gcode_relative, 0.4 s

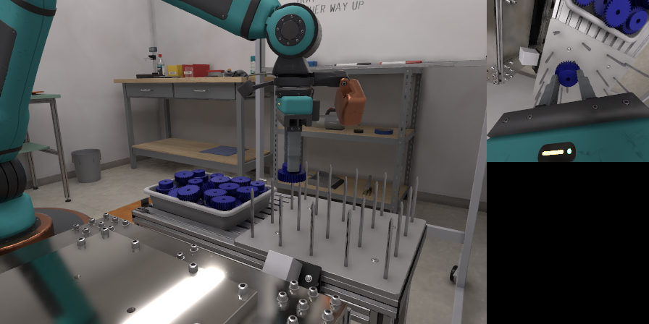R 879 -26 148, 0 0 -100, -29 96 0, 34. Camera 960 -615 300, -27 93 -25, 96 28 -1

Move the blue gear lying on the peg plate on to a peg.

G91 G1 X3.1 Y5.4 Z-0.8 A0.1 B-0.4 C-16.2 S26.1
